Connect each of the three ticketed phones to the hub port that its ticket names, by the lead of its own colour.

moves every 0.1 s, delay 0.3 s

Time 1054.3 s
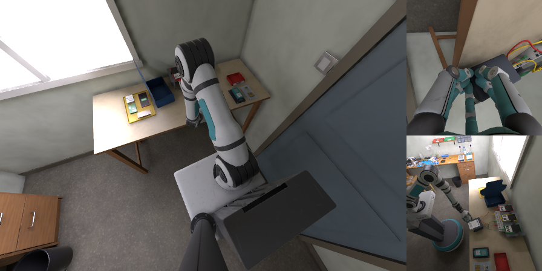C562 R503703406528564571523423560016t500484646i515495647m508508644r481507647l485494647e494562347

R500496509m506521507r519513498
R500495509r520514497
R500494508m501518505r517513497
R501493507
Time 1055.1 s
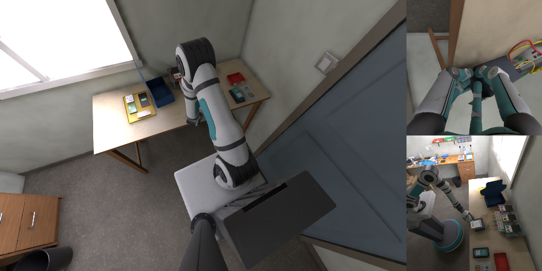C562 R502702408527565571522424561025t500484646i515495647m523515650r499517646l485495646e495562346

Rm482509498r504506500
Rm481508498r503506501
R502497503m479507497r502505501
R502497504m479506496r502505501
R503497506501502500500m478505495r503504501
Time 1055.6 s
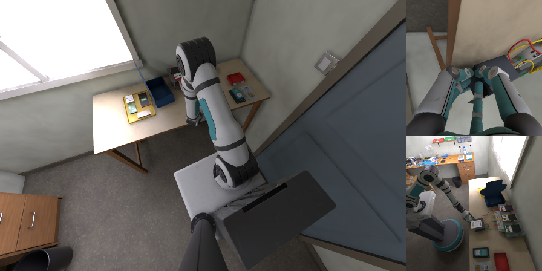C562 R502702408527564572522424561025t500484646i515495647m521516650r499518645l485495646e495561346

R504498510501503500500m478505495r504504501
R505499513501504500500m478506495r503503501
R506500516501505500500m478507495r502503501
R507500518501505501500m478508495
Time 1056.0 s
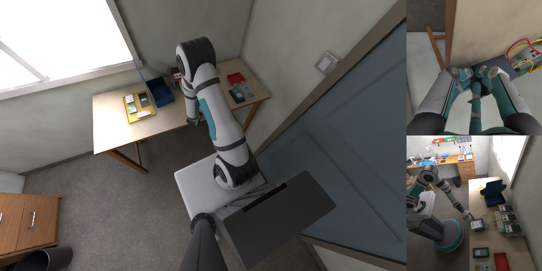C562 R502701409528564571522423560020t500484646i515495647m515515648r494516646l485495646e495561346

R508501517500504501500r505507502
R508502515500504500500m480513498
R507502513m481515500r507510504
Rm481517501r510513504
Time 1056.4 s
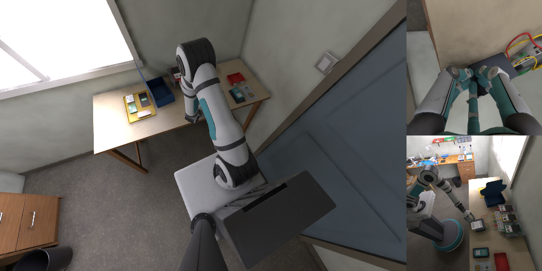C562 R503700414531564570526423558014t500484646i515495647m510508644r487509645l485495646e496562348

Rm482518501
Rm483519501r513514502
R506502508m484519500
Rt500501500i498501500m492509502r512506500l501501500
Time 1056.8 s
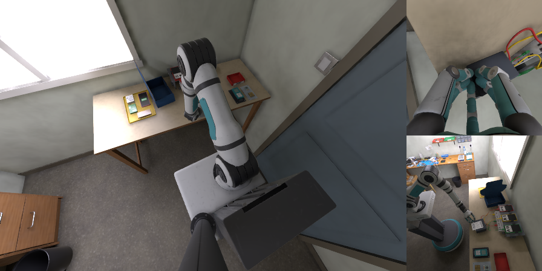C562 R504700415534564569527423558014t500484646i515495647m507508644r485509647l484494647e496563348

R505500508t500504500i495502500m497500502r511498499l504502500
R504499508502499500500m499498501l504502500
R503499508503498500500t500505500i495502500m499497501r511497498l505502500
R502500507503498499500t500505500i494502499m498498501r511497498l505502500
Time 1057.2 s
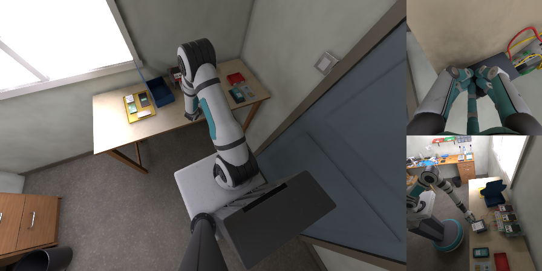C562 R504701416534564569527423558016t500484646i514495647m506511645r484512648l485495647e496563348

R502499508503497499500t500505500i493503500m497498501r511497498l506503499
R502498508503497499500t500506500i491504501m496497503r513496500l507503500
R502499509503497499500t500507499m496497503r514496500l508504501
R502499509504497499500t500507497i488505495m496498498r514497496l509505496
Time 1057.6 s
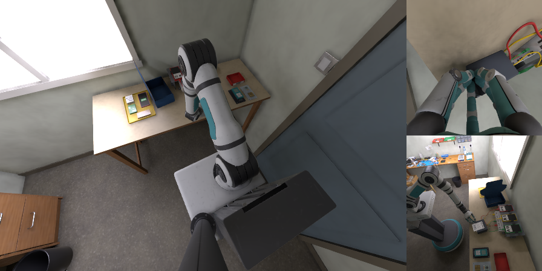C562 R504700417533561572525421555008t500488647i512495649m506506646r485507649l488495648e495564348

R502500509t500509495i486506493m495496497r515495494l512507493
R502500508502498499500r515495495l512507494
Rm494495498
Ri489505495r515494495
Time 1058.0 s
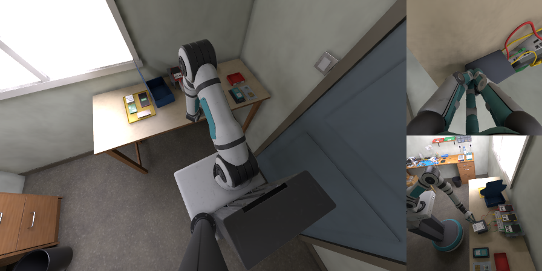C562 R504700419532557576522418553005t500489649i511495652m503502649r485504651l490494651e496565350

R501499505m495495497l511506494
Ri490505495m495495497l510507494
Rm495496497
R501499504i491505495m494496497r514494494
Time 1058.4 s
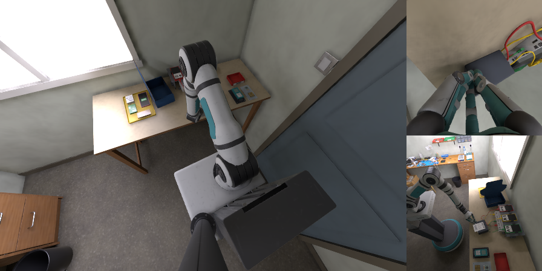C562 R505700419531557576521418553004t500489649i510496652m501503649r484504652l491495651e496565350

R501498505i491505495
R500498506501500501500t500507496i492505495r514494494l509507495
R499498508501501501500i492505495m494496497r514494494
R499498510501501500500t500507495i492505494r514494494
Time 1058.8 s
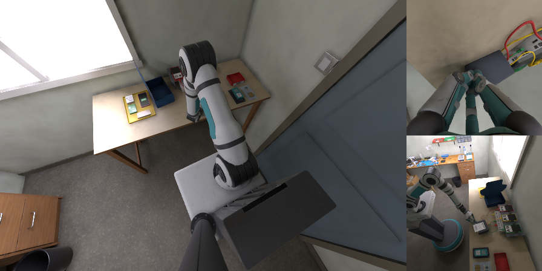C562 R504700419531557576521418553004t500490649i509496652m501503649r484505652l490495651e496566350

R498498512501501500500
R498497514501501500500i493504495l509508495
R498498514501501500500t500507496i492504495m495497497r514495495
R498498514i491504495
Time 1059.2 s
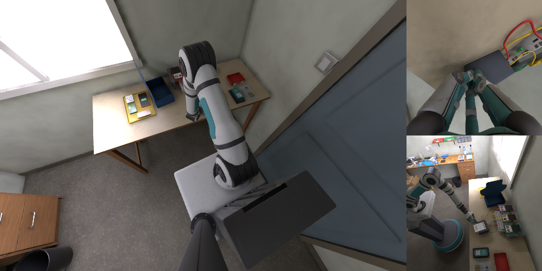C562 R504700421533557576522418552005t500489648i510497652m499502648r482504651l490494651e495566350

R499498513l508509495
R500498511t500507496
R500498509
Ri491504495l508510495
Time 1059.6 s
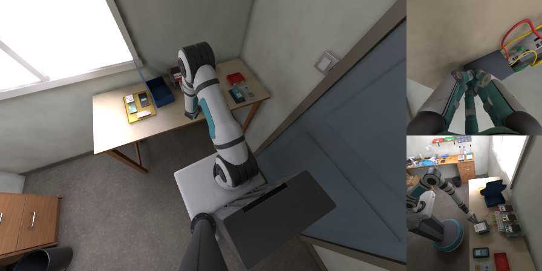C562 R503699424535557575523418552005t500489648i511497651m499501648r482503651l490494651e495567351

Rr513495495
Rt500506496l507510495
R501498504501500500500i492503495
Rr513495495
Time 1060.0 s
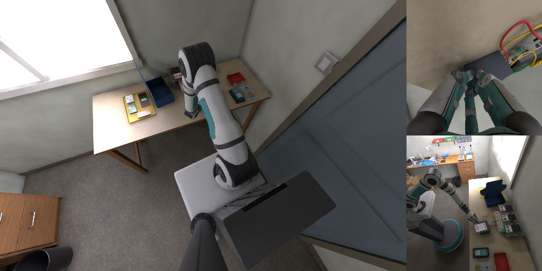C562 R503699425534557575523418552005t500489648i511498651m499502648r482503651l490494651e495567350

hold
R501498504r512495495
R502497505i492503496
R502497507
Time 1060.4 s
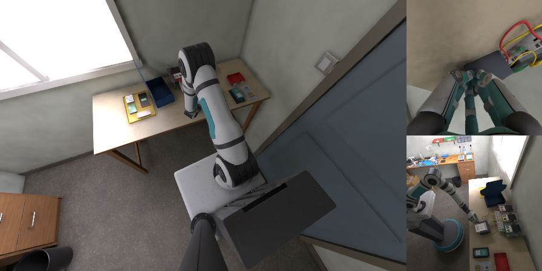C562 R503700425535557575523418552005t500489647i511498650m499502648r482503651l490494651e495567350

R501497508t500506496
R501496510
R501496511r512495495
R502496511502500500500
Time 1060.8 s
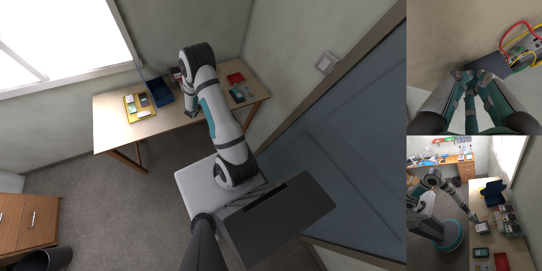C562 R503699426535557574523418552005t500489647i511498650m499502648r482503650l490494651e495567351

R502496511l508511496
R502496510r511496496
R502496509l507511496
Rm495498498
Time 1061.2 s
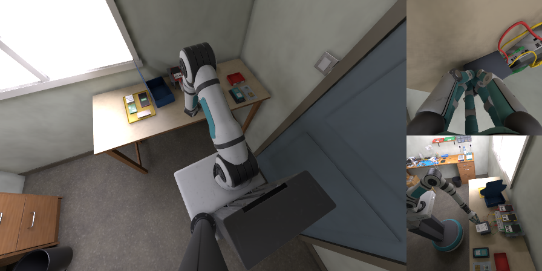C562 R503699429535557574524418552005t500488647i511497650m499501648r482503650l490493651e496568351

hold
hold
hold
R500496501l506512496
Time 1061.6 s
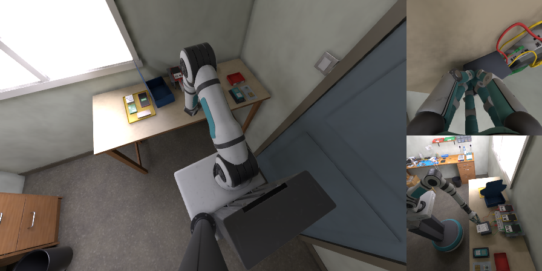C562 R503699430535557575524418552005t500488647i511498650m499501648r482503650l490493651e496568351

R498496497
R496496494501501500500i494503497
R495497491t500505497i494502497
R493497489l507509495
R493495488500499500500m497497498r507492495l507509496
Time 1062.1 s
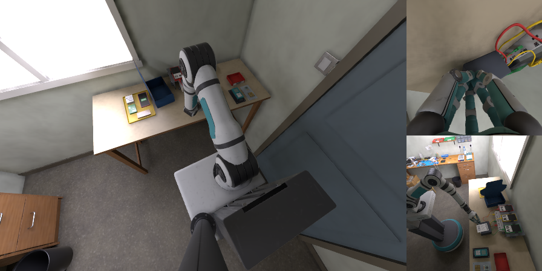C562 R502698428535556575524417551005t500490646i510499650m498503648r483505651l490495652e495567350

R495493489t500494500i504498501m503505502r501499498l497506499
R497491489500499500500t500476501i523492502m514521502r490515499l479500500
R496487491499496502500t500471500i536488498m522532499r483526497l468496498
R493484492497491503500t500471500i531489497m522529497r484524496l465493499
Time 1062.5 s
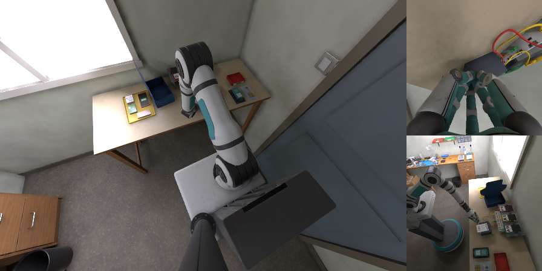C562 R499697424535556575524417551006t500489645i511499650m498504648r484507651l489496652e493565347

R487481493495486504500i519493496m517520496r491518497l479493497
R480479493494481505500t500493500i507497498m510509498r498509498l492495497
R476480491492479505500i501499499m505503499r502504499
R474483490490479504500r503502500
